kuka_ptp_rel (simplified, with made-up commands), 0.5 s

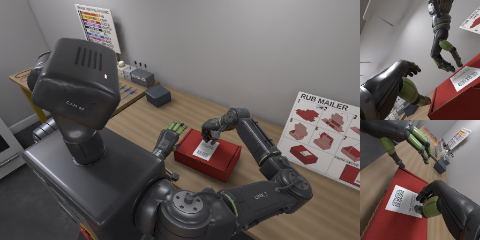R joints 66 30 -71 89 87 -60 -32, 499 -19 108, 5 4 -100, 13 99 5, 12, tips 14 33 125, 21 60 125, 4 60 125, -13 60 121, -28 62 109. L joints 10 26 -64 125 107 74 -111, 425 83 142, 85 16 -50, -51 6 -86, 78, tips 15 0 125, 21 -93 125, 4 -93 125, -13 -93 122, -28 -95 107. Torso joints 426. Base. Camera -103 -349 797, 60 49 -64, 59 -80 -6

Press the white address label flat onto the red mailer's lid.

R: PTP_REL {A1 -3.10, A2 0.70, A3 -0.88, A4 1.22, A5 -2.24, A6 2.39, A7 -0.09}
R: GRIP(11.2)
L: PTP_REL {A1 -2.17, A2 23.03, A3 11.27, A4 7.06, A5 10.74, A6 -8.64, A7 15.59}
L: GRIP(77.7)
